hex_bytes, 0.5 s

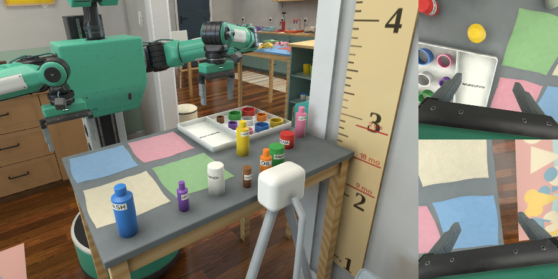R -428 358 824, 0 100 0, -83 0 -55, 110. L 13 294 988, -1 100 0, -83 -1 -55, 99. Base. Camera 489, -2 41 91, 100 5 0

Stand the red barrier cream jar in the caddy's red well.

7FD7FA7FC800800800000A933BF84B80C80A807335800800800
